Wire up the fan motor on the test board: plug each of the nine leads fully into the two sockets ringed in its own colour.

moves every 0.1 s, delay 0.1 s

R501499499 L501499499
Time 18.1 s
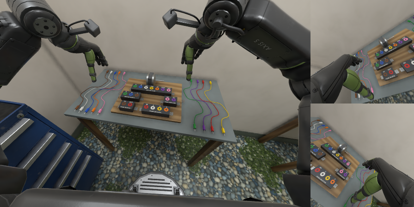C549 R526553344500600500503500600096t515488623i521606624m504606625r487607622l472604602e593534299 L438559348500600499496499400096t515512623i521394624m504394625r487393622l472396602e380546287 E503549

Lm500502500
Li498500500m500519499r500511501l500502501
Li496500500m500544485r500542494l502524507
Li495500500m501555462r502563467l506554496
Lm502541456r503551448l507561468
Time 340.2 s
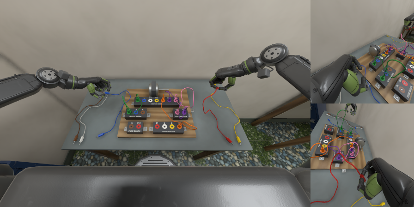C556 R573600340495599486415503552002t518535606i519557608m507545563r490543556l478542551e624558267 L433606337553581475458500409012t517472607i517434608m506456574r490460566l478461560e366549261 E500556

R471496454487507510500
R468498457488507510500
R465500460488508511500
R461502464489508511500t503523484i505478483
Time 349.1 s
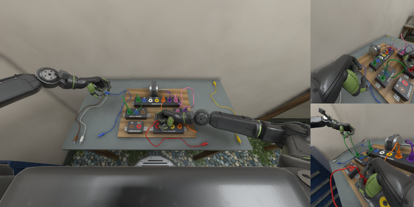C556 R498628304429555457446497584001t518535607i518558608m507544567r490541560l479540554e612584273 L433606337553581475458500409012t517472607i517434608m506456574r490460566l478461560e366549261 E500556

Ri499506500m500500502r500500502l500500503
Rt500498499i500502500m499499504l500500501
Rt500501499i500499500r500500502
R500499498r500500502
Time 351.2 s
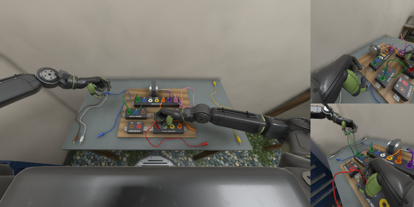C556 R497624304438566458444500583000t518535606i519556608m506543574r490540566l479539559e612581277 L433606337553581475458500409012t517472607i517434608m506456574r490460566l478461560e366549261 E500556

Ri501495499
Rt500499500i500495498
Ri500495498
Rt501508497i501493496m500500499r500500499l500500499
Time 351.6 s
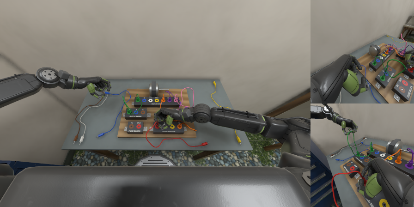C556 R497624304438567458444500583000t518532606i519551608m506543574r490540566l479539559e612581277 L433606337553581475458500409012t517472607i517434608m506456574r490460566l478461560e366549261 E500556

Rt502517492i503486490m500500497r500500497l500500498
Rt503525485i505479481l501500497
Rt503525483i506478479m500500497r500500497
R501500499t502522486i505479482m501500497r500500497l501501497
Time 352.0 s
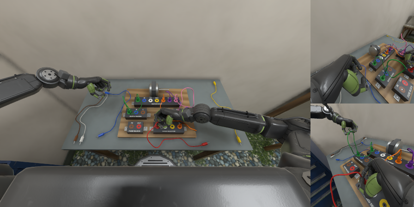C556 R497624304438567458444500583000t519538605i520549607m506543571r490540564l479539558e612581277 L433606337553581475458500409012t517472607i517434608m506456574r490460566l478461560e366549261 E500556

R501501499t501519488i504481484m500500497
R501504499t501517490i504483487m500500497r500500497l500500498
R501506499t500514492i503485489m500500497l500500498
R502508499t500512494i503487491m500501498r499501498l500501499
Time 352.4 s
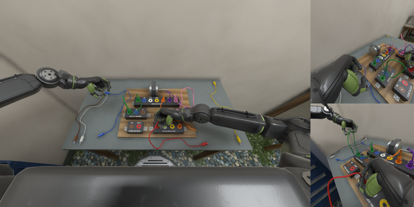C556 R497624304438566458444500583000t519538605i520549607m506543568r491540561l479540555e612581277 L433606337553581475458500409012t517472607i517434608m506456574r490460566l478461560e366549261 E500556

R502511499m500501500
R502513499t500513493i503486490
R502514498r500501500
R502516498t500514493i503486490
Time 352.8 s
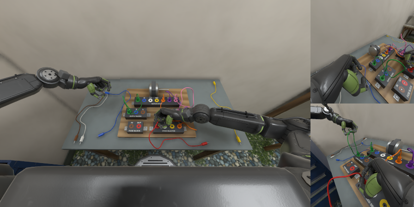C556 R497625304437566459444499583000t520538604i520549606m506544566r490541559l479541553e612582277 L433606337553581475458500409012t517472607i517434608m506456574r490460566l478461560e366549262 E500556

R502518498t500515493i503485490
R502499499
Rt500516494
R500500499500500501500
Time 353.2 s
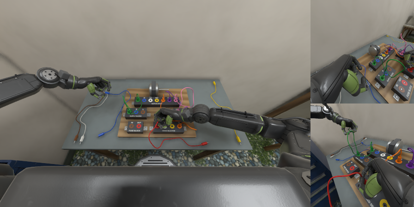C556 R497625304438567459444500583000t519538604i520549607m506544567r490542559l479541554e612581278 L433606337553581475458500409012t517472607i517434608m506456574r490460566l478461560e366549262 E500556

Rt500514492i503485489
Rt500511494i503488491
Rt500508496i502490493r500500501
R501501499t499505498i501493496m500500501l500499501
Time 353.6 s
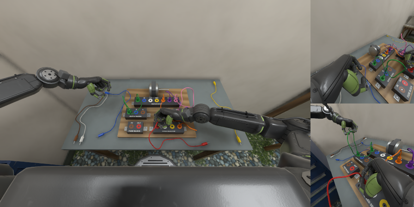C556 R497624304438566459444500583000t519538605i520549607m506544567r490542559l479541554e612582277 L433606337553581475458500409012t517472607i517434608m506456574r490460566l478461560e366549261 E500556

Rt499503499i501495497m500500502r500500502l500499502
Rm500500503r500500502l500499502
Rt499504498i501494496
Rt499505498
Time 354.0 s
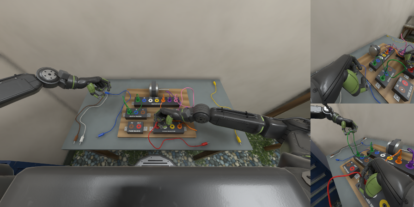C556 R497624304438566459444500583000t519537605i520549608m506544568r490541561l478540555e612582277 L433606337553581475458500409012t517472607i517434608m506456574r490460566l478461560e366549261 E500556

Rt499506498i501493496
R501499499i502492495
Rt500507497
Rt500507497i501491494
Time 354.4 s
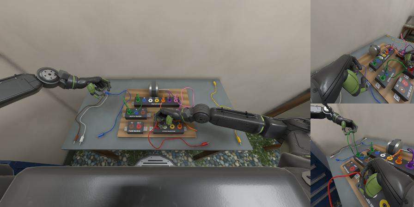C556 R497624304438566459444500583000t519537606i520549608m506544570r490541562l478540556e612581277 L433606337553581475458500409012t517472607i517434608m506456574r490460566l478461560e366549261 E500556

Rt500508496
Ri502490493m500500499
Rt499506497i501494495m500500501
Rt499500499i500504498m500500502r500500502l500500502
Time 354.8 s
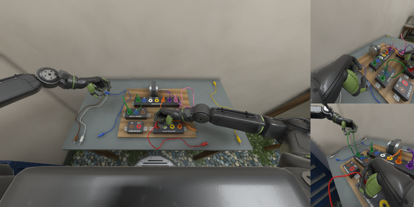C556 R497624304438567459444500583000t519537606i519549608m506544569r490541562l478540556e612582277 L433606337553581475458500409012t517472607i517434608m506456574r490460566l478461560e366549261 E500556

Rt499494502i499513500m500500505
Rt499492503i497514500
Rt499492502i497511501r500500502l500500502
Rt500497499i498504500
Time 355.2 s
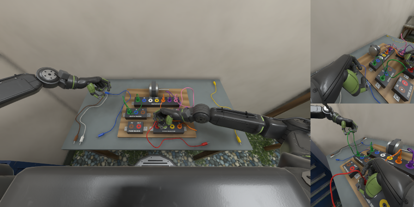C556 R497624304438566459444500583004t518533607i520560607m506544573r490541563l478540558e612582277 L433606337553581475458500409012t517472607i517434608m506456574r490460566l478461560e366549261 E500556

Ri499500500
Rr500499501l501499501
R501500498
R502501498
R502500497500499499500
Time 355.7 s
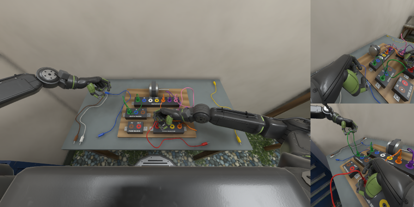C556 R497625304438566459444500583009t518530606i518564608m506544574r490540566l479539560e612582277 L433606337553581475458500409012t517472607i517434608m506456574r490460566l478461560e366549261 E500556

hold
R501499498
hold
hold
Rt500503500i500497500
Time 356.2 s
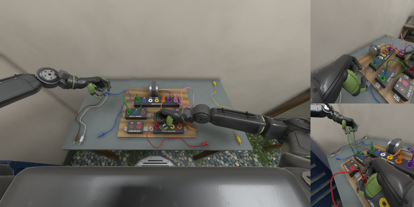C556 R497625303439567458444500583009t518530606i518564608m506544574r490540566l479539560e612581277 L433606337553581475458500409012t517472607i517434608m506456574r490460566l478461560e366549261 E500556

Rt500504500i501495500
Rt500504500
Rt500503500i501495500
Ri500495500
Rt500502500i500495500
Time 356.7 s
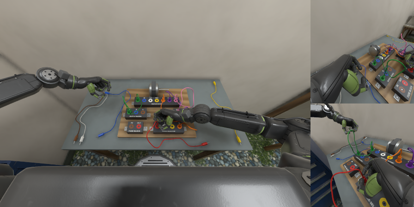C556 R497625303439567458444500583002t518534606i519559608m506544574r490540566l479539560e612581276 L433606337553581475458500409012t517472607i517434608m506456574r490460566l478461560e366549261 E500556

Rt499497500i500495500
Rt500500499i500498499
Rt501509495i502491494m500500498r500500498l500501498
Rt503519490i504483488m500500497r500500497l501500497
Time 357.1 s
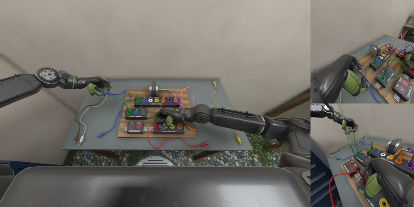C556 R497625303439567458444500583000t517534606i519555608m506544574r490540566l479539560e612581276 L433606337553581475458500409012t517472607i517434608m506456574r490460566l478461560e366549261 E500556

Rt504524484i506477481m500500497l501500497
Rt503520487i505480485m500500497r500500497l501500497
Rt502518489i504482487m500500497r500500497
Rt503520487i505480485m500500497l500500498
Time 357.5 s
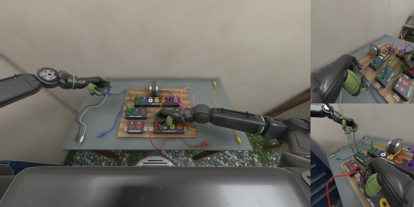C556 R497625303439567458444500583000t518539604i519552606m507544571r490540562l479539556e612581277 L433606337553581475458500409012t517472607i517434608m506456574r490460566l478461560e366549261 E500556

Rt502519488i504481486m500500497r500500497l500500498
Rt503521486i505479484m500500497l500500498
R501501499t503523483i505477481m500500497r500501497l500501498
R501503499t503524483m500500497l500501498
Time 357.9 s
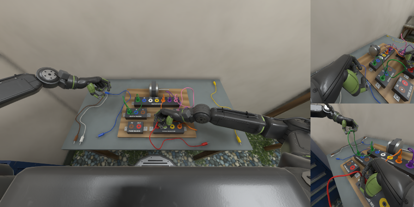C556 R497625303439567458444500583000t518539605i519552607m507544567r491540559l479539554e612581277 L433606337553581475458500409012t517472607i517434608m506456574r490460566l478461560e366549261 E500556

R501505499m500500497
R502507499i505477481m500501498r499501499l500501499
R502509499t503522485i505479483
R502511499r499501499l500501499
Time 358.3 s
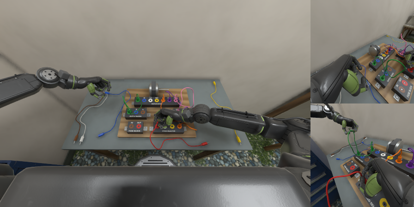C556 R497625304438567458444500583000t519539605i520552607m507544563r490541557l479540552e612581277 L433606337553581475458500409012t517472607i517434608m506456574r490460566l478461560e366549262 E500556

R502512499t503523485i505478483r500502499
R502514499t503523485i505478483
R502516499t503523484
R502516499t503524484i505478482
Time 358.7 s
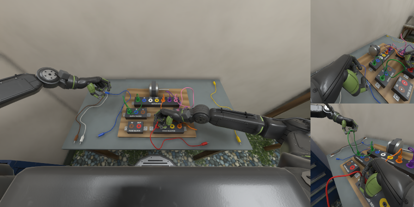C556 R497626304438567459444499583000t519539604i520551606m507545563r490543556l478541551e612582277 L433606337553581475458500409012t517472607i517434608m506456574r490460566l478461560e366549262 E500556

R503516499
R504516498
R501499500500500500500i505478483
Rt503523485
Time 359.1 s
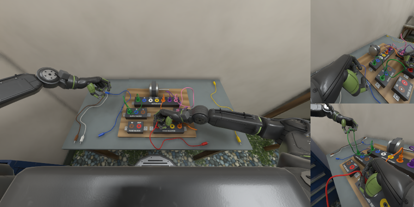C556 R497627304438567459444498583000t519540603i520552606m507545563r490543556l478541551e611583277 L433606337553581475458500409012t517472607i517434608m506456574r490460566l478461560e367549262 E500556

R501502500
Rt503521486i505479484
Rt502519488i504482486
Rt502516491i504484489m500500501r500499501l500500501
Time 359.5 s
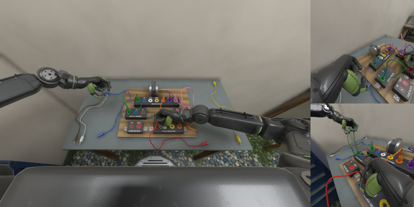C556 R497626304438567459444499583000t519539605i519551607m507545563r490543556l478541551e611582277 L433606337553581475458500409012t517472607i517434608m506456574r490460566l478461560e366549262 E500556

R501499499t501514493i503486491m500500502r500499502
Rt500511494i502489493m500499503l501500502
Rt500508496i502491495m500499503r500499502l501499502
Rt500506498i501494497m500499503r500499502l501499502
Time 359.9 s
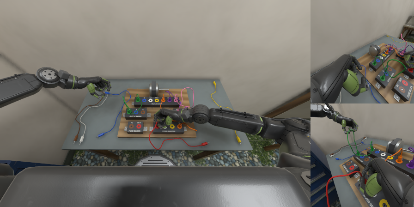C556 R497626304438567459444499583000t518539605i519552608m507544565r490542558l478541552e611582277 L433606337553581475458500409012t517472607i517434608m506456574r490460566l478461560e366549261 E500556

R501499499t500503499i501496498m500500503r500499503l500499503
Rm500500503r500499503 L501499499
Rm500500503l500500502
Rr500500502
Ri500495497l501500501
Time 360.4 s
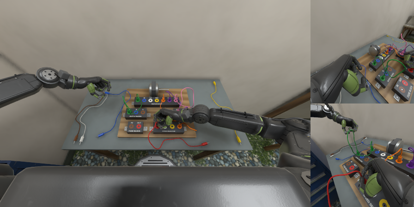C556 R497626304438567459444499583000t518538606i520552609m507544570r490541562l478540556e611582277 L433606337553581475458500409012t517472607i517434608m506456574r490460566l478461560e366549261 E500556

Rt499503499i500497498m500500501
Rt499498500i499504499m499500502r500500502l500500501
Rt499492501i498511499l500499502
Rt499490501i498513500m500500502r500500502l500499503
Rt500491501i499510500m500500502r500500502l500500502
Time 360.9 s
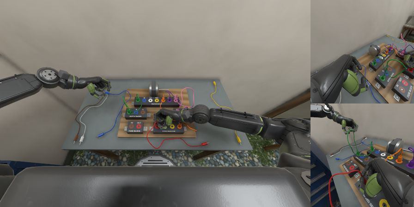C556 R497626304438567459444499583000t518536606i519556608m506544572r490541564l479540557e611582277 L433606337553581475458500409012t517472607i517434608m506456574r490460566l478461560e366549261 E500556

Rt500496500m500500502l500500501
Rr500499501
hold
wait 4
R503494499
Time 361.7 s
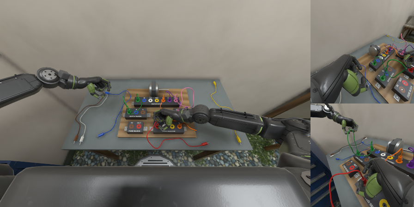C556 R497626304438567459444499583012t517528607i518566608m506544574r490540566l478539559e611582277 L433606337553581475458500409012t517472607i517434608m506456574r490460566l478461560e366549261 E500556

R507486500501500498500
R512478502502501497500
R517471503502501496500
R519470503502501496500
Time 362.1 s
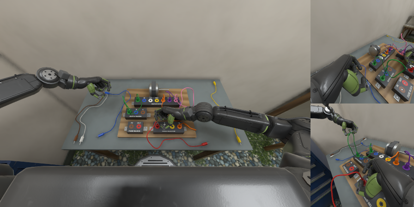C556 R500621304439569460444499583012t517528607i518566608m506544574r490540566l478539559e614579276 L433606337553581475458500409012t517472607i517434608m506456574r490460566l478461560e366549261 E500556

R517472503502501496500
R514478502501501497500
R510485501501500498500
R506491500
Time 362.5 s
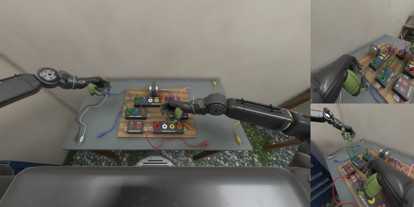C556 R507610306443573463446500584012t517528607i518566608m506544574r490540566l478539559e619570273 L433606337553581475458500409012t517472607i517434608m506456574r490460566l478461560e366549261 E500556

hold
hold
hold
hold
B499500500
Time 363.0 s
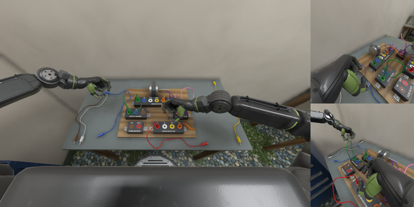C556 R508607307444574463445500584012t517528607i518566608m506544574r490540566l478539559e619569273 L433606337553581475458500409012t517472607i517434608m506456574r490460566l478461560e366549261 E500556

B490500500
B476499500
B463499499
B458499499
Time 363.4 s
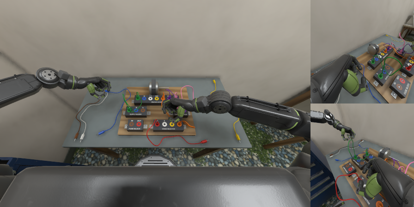C556 R509608305444574463445501584012t517528607i518566608m506544574r490540566l478539559e620569272 L433607335553581475458499409012t517472607i517434608m506456574r490460566l478461560e366548260 E500556

B464499499
B479499500
hold
hold
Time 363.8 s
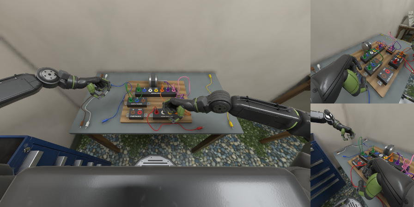C555 R508607308444574464445499584012t517528607i518566608m506544574r490540566l478539559e619569277 L433605338553581476458501409012t517472607i517434608m506456574r490460566l478461560e366549266 E500556

hold
hold
hold
hold
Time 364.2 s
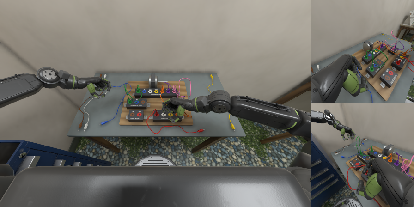C556 R508608306444574463445500584012t517528607i518566608m506544574r490540566l478539559e619569272 L433607336553581475458499409012t517472607i517434608m506456574r490460566l478461560e366548260 E500556

hold
hold
hold
hold
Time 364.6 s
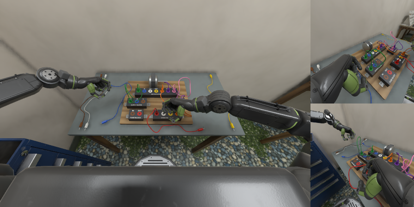C556 R508607307444574463445500584012t517528607i518566608m506544574r490540566l478539559e619569273 L433606337553581475458500409012t517472607i517434608m506456574r490460566l478461560e366549262 E500556

R501493502501501498500 L500498504
R501486505503502495500 L500498510
R500478511506503491500 L500499520
R502471517507504487500 L500499528
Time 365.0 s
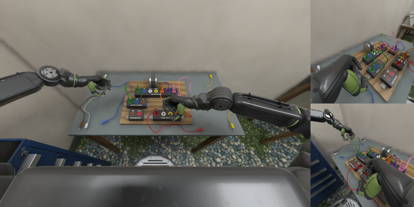C556 R509604309447578467447500585012t517528607i518566608m506544574r490540566l478539559e619568274 L433606341553581475458500409012t517472607i517434608m506456574r490460566l478461560e367549264 E500556

R509469522509505482500 L500499530
R519472524510506478500 L500499529
R530484523511506476500 L500499522501500500500
R540498521511506475500 L500498513
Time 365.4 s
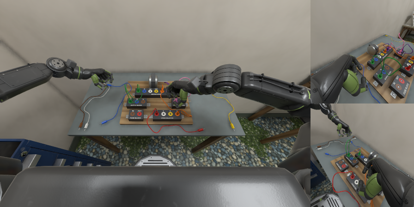C556 R515592319469593482455502589012t517528607i518566608m506544574r490540566l478539559e615560283 L432607353553581475458500409012t517472607i517434608m506456574r490460566l478461560e372550274 E500556

R547513518510506475500 L500499505
R549525515509506475500e504497494
R545535510508506474500e501503498
R538541504507506474500e495511504
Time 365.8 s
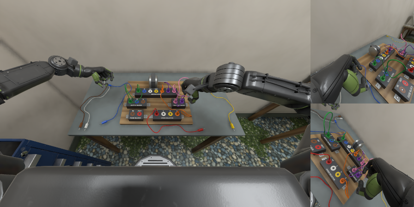C556 R536600328506600498465504593012t517528607i518566608m506544574r490540566l478539559e616556283 L432607356553581475458500409012t517472607i517434608m506456574r490460566l478461560e373551277 E500556

R530546493506506475500e490518508 L501499500
R523546481506505476500
R520543468505504478500
R519539460504503481500
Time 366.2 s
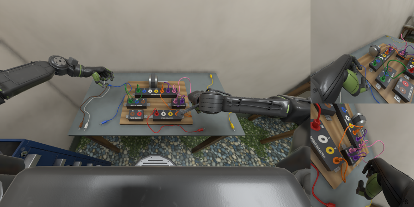C556 R550619324541591505475506597012t517528607i518566608m506544574r490540566l478539559e613563285 L432607356553581476458500409012t517472607i517434608m506456574r490460566l478461560e373551277 E500556

R517534458503503485500
R516530460502502488500e493523497
R512523469501502492500 Le501498502
R509518479500501495500
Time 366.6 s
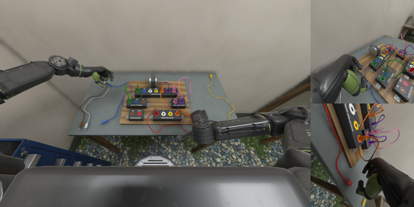C556 R558633307560580507480507598012t517528607i518566608m506544574r490540566l478539559e610574284 L432607356553581476458500409012t517472607i517434608m506456574r490460566l478461560e373551277 E500556

R505513489
R502508495500500499500
R501503498
hold
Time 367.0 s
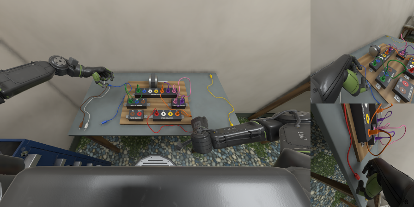C556 R560639303562578506481507598012t517528607i518566608m506544574r490540566l478539559e609579283 L432607356553581476458500409012t517472607i517434608m506456574r490460566l478461560e373550277 E500556

hold
R500500499
R500503499
R500505498
R500505498
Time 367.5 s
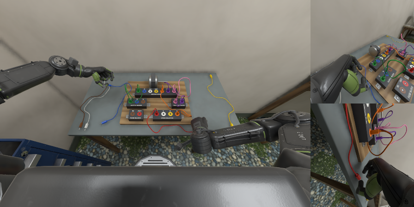C556 R560640303562578506481507598012t517528607i518566608m506544574r490540566l478539559e609579283 L432607356553581476458500409012t517472607i517434608m506456574r490460566l478461560e373550277 E500556

R500505498500499500500
R500505498
R500505499
R501505499
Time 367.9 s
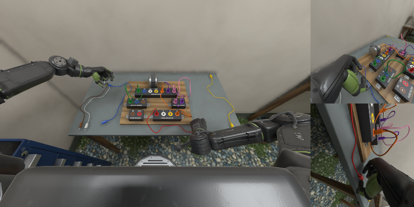C556 R560642303562578507480507598012t517528607i518566608m506544574r490540566l478539559e608580282 L432607356553581476458500409012t517472607i517434608m506456574r490460566l478461560e373550277 E500556

R501505499
R501505499
R500504500
R500499499i500500501
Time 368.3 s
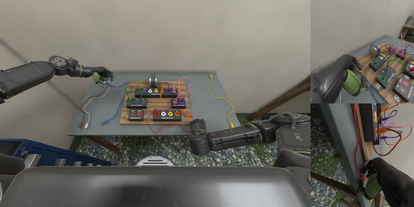C556 R560644303562578507481507598012t517528607i518566607m506544574r490540566l478539559e608581282 L432607356553581476458500409012t517472607i517434608m506456574r490460566l478461560e373550277 E500556

hold
hold
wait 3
Rt500505499i500495500
R501500499t500505500
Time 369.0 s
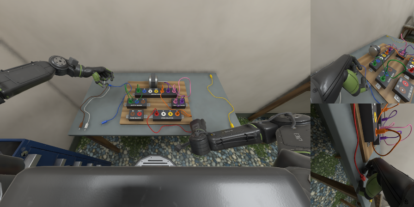C556 R560644303562578507480507598012t517528607i518566608m506544574r490540566l478539559e608581282 L432607356553581476458500409012t517472607i517434608m506456574r490460566l478461560e373550277 E500556

hold
Rt500502500i501495500
R501500499i501495500
Rt500502500i501495500
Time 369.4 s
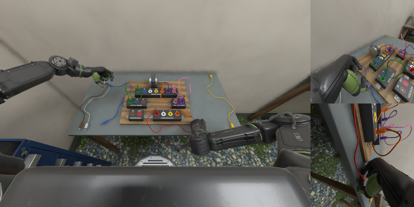C556 R560644303562578507480507598004t517533607i518561608m506543574r490540566l478539559e608581282 L432607356553581476458500409012t517472607i517434608m506456574r490460566l478461560e374550277 E500556

Rt500499500i500499500
Rt501509495i501491495m500500499r500501498l500500499
Rt503519488i504483488m500500497r500500497l501500497
Rt503522486i505480485
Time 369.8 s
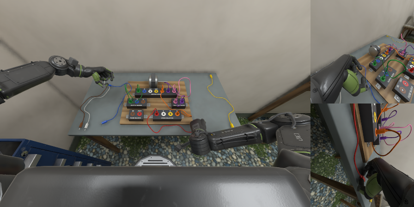C556 R560644303562578507480507598003t517533606i518558608m506543574r490540566l478539559e608581282 L432607356553581476458500409012t517472607i517434608m506456574r490460566l478461560e374550277 E500556

R501500499t502520488i504481487m500500497r500500497l501501497
Rt502520487m500500497r500500497
Rt502524483i505478483m500500497l500500498
R501497500500500501500m500500497r500500497l500500498
